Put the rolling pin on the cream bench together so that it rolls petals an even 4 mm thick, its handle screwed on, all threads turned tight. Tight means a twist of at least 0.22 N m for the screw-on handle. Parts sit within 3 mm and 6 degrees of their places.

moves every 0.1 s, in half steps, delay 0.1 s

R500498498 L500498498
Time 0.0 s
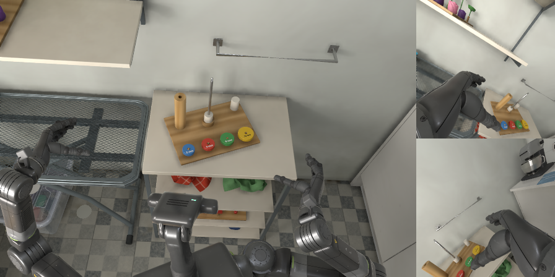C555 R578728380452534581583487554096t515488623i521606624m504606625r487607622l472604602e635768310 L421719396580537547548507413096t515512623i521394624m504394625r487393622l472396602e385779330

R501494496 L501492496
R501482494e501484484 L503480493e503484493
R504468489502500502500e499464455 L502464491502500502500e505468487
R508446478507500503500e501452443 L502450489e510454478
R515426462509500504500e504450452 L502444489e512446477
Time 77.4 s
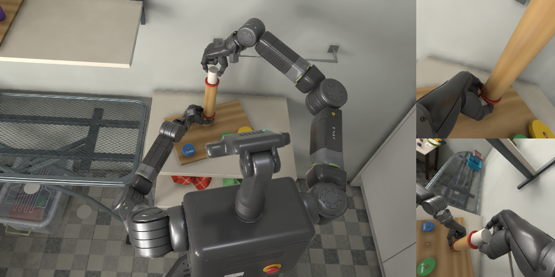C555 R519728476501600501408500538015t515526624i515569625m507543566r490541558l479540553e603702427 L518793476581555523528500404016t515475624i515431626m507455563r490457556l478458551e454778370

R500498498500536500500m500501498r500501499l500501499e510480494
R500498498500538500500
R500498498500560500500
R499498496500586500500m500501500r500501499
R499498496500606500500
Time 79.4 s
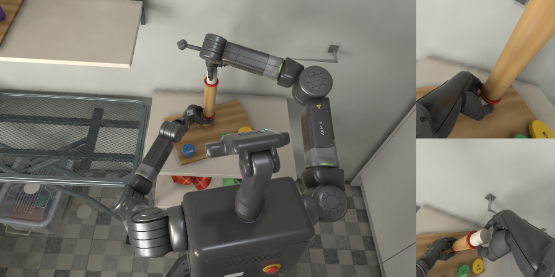C555 R519728476501600499515500599029t515517624i514577625m507544567r490542559l479540553e589687424 L518793476581554523528500404016t515475624i515431626m507455563r490457556l478458551e454778370

R500496498500382500500m500499505r500500503l500500502
R500496498500386502500r500500502l500500502
R500498498500390502500i501500500 Lt506461483
R500498500500394502500r500500502
R500498500500394502500m500500501r500500502l501500501
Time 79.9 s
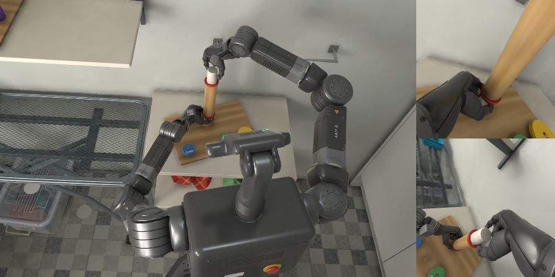C555 R519728476502600500421501561027t515517624i515576625m507543574r490541564l478539558e604700426 L518793476581555523528500404016t515475624i515431626m507455563r490457556l478458551e454778370

R499498498500392502500r500499501
R499498498500392502500r500499501
R499498496500408502500
R499498496502422500500
R500498498502438499500t500504500i500496500
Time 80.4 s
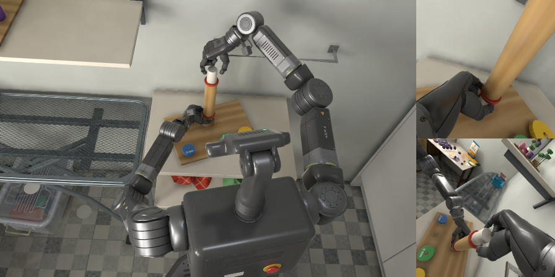C555 R519728477500600499401500487027t515517624i515576625m507543574r490540566l479539559e590704428 L518793476581555523528500404017t516475624i515431626m507455563r490457556l478458551e454778370

R500498498502454498500t500510500i500491500
R501498496500468500500t500511500i500489500
R503498495500484500500t500506499i500495499m500500499r500500499
Rt502520494i503480494m500500497r500500497l500500498
Rt503534486i505466486
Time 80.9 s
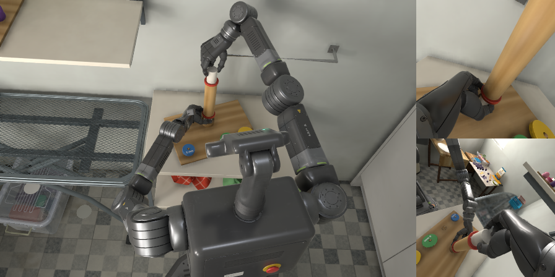C555 R519728476500600500412500452018t515524625i515571626m507543574r490540566l479539559e568698423 L518793476581554523528500404017t516475624i515431626m507455563r490457556l478458551e454778370

Rt504538483i506462483m500500497r500500497l501500497
Rt503538483i504461482m500500497r500500497
Rt505537483m500500497r500500497l501501498
Rt507537484m500500497r500500497l500500498
R501496494t508537484m500500497r500500497l500500498
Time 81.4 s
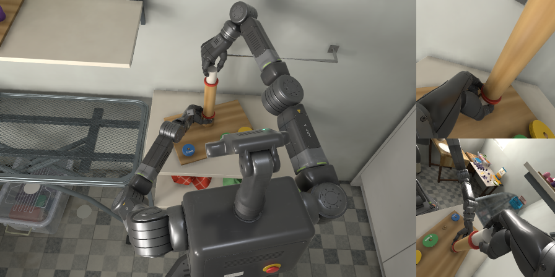C555 R519728477500600500412500452015t512527624i517570625m507543569r490540561l479540555e568698424 L518793476581554523528500404016t516475624i515431626m507455563r490457556l478458551e454778370

L499496498
Rt508538483m500500497r500501498l500501498
hold
hold
Rm500501498r499501499l500501499
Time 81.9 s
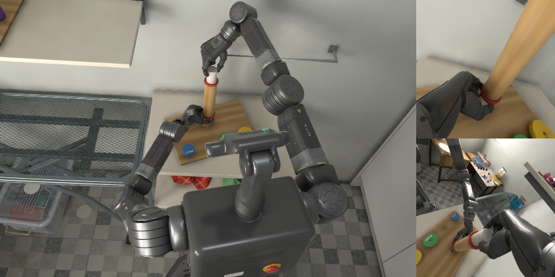C555 R519728477500600500412500452015t514526624i516570625m507543564r491541558l479541552e569698424 L518793476581554523528500404017t515475624i515431626m507455563r490457556l478458551e454778370

hold
R503498497500512500500
R503498497500526500500t508538483m500501500r500501499
R503498495502534500500 L500496498
R501498494502534500500
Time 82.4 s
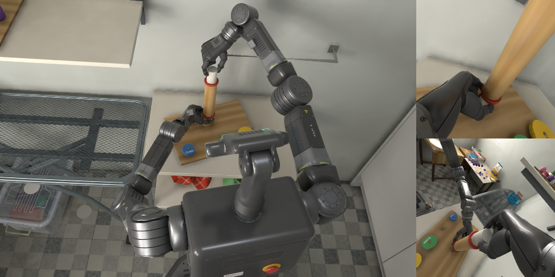C555 R519728477500600500407500462016t515526624i516570625m507545563r490542557l478542552e576701426 L518793476581554523528500404017t516475624i515431626m507455563r490457556l478458551e454778370

R499498496500534500500e556510505
R499498496500538500500
R500496498500562500500
R502496499500590500500
R503498497500606500500
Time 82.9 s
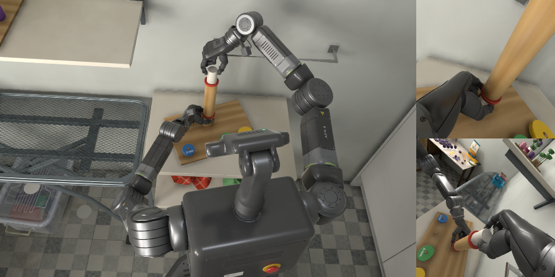C555 R519728476501600500400501502016t516526624i516570625m507545563r490542556l478542551e593704428 L518793476581554523528500404017t515475624i515431626m507455563r490457556l478458551e454778370

R499496494502612500500e558468487
R497496495502610500500
R497498497500610502500
R497498497500610502500e473452492
R497498497500616500500
